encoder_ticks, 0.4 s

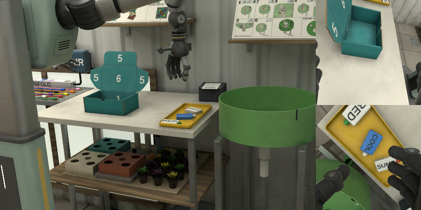R joints 121 61 -129 111 -75 9 81, 469 -375 1014, -1 0 -100, 57 82 -1, 51, tips 0 -34 145, 23 35 147, 0 34 146, -23 35 146. L joints 77 67 -92 87 -51 54 127, 515 256 1023, -5 -88 -47, -99 -2 15, 126, tips 0 77 144, 23 -74 147, 0 -75 146, -23 -74 147. Torso joints 801. Base. Camera -1055 -1047 1371, 86 44 -28, 44 -90 -6
3423,2747,578,3310,1198,2155,2965,51,0,-34,145,23,35,147,0,34,146,-23,35,146,2920,2808,1003,3033,1466,2665,3496,126,0,77,144,23,-74,147,0,-75,146,-23,-74,147,801,0,0,2048

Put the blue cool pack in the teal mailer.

3255,2729,616,3251,1285,2069,3265,54,0,-37,145,23,35,147,0,35,146,-23,35,146,2918,2808,1003,3033,1467,2665,3495,126,0,76,145,23,-74,147,0,-74,146,-23,-75,147,802,0,0,2048
